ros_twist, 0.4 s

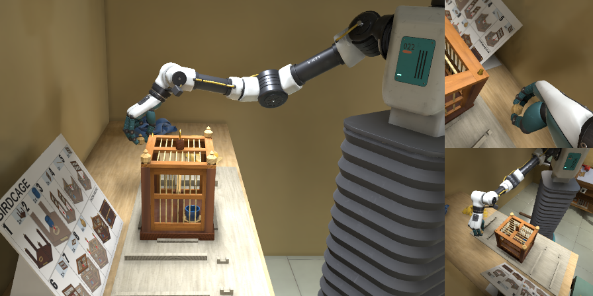R 520 -587 181, 0 0 -100, 99 -15 0, 17, tips 16 32 124, 24 64 125, 6 65 125, -10 43 56, -22 42 51. Base. Camera 1029 574 621, -54 -77 -34, -83 56 5

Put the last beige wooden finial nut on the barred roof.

twist: {linear: {x: 0.034, y: 0.069, z: 0.084}, angular: {x: 0.01, y: 0.01, z: 0.79}}
gripper: {position: 0.002}
thumb: {thumb_x: 0.000, thumb_y: 0.000, thumb_z: 0.000}
index: {index_x: 0.000, index_y: 0.000, index_z: 0.000}
middle: {middle_x: 0.000, middle_y: 0.000, middle_z: 0.000}
ring: {ring_x: 0.000, ring_y: 0.000, ring_z: 0.000}
little: {little_x: 0.000, little_y: 0.000, little_z: 0.000}
cmd_vel: {linear: {x: 0.000, y: 0.000}, angular: {z: 0.000}}
